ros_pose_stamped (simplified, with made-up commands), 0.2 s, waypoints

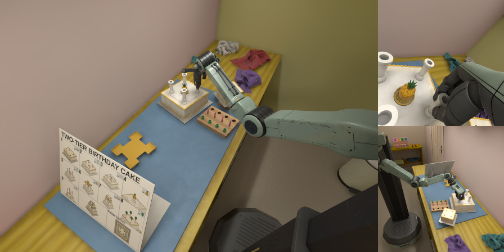R 458 678 161, 5 5 -100, 87 50 7, 9, tips 19 39 148, 31 68 150, 8 67 149, -14 52 67. Base. Camera -319 293 790, 57 33 -75, 49 -87 -1
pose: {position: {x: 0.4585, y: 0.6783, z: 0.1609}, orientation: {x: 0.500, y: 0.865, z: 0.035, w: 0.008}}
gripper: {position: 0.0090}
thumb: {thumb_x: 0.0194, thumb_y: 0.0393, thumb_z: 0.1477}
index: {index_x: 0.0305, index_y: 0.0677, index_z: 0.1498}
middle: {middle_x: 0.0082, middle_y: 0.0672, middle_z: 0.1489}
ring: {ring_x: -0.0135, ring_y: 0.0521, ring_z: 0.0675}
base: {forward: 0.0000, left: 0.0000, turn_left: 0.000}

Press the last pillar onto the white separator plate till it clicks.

pose: {position: {x: 0.4582, y: 0.6778, z: 0.1410}, orientation: {x: 0.501, y: 0.865, z: 0.027, w: 0.008}}
gripper: {position: 0.0000}
thumb: {thumb_x: 0.0225, thumb_y: 0.0673, thumb_z: 0.1377}
index: {index_x: 0.0276, index_y: 0.0529, index_z: 0.1438}
middle: {middle_x: 0.0071, middle_y: 0.0543, middle_z: 0.1426}
base: {forward: 0.0001, left: 0.0000, turn_left: 0.000}
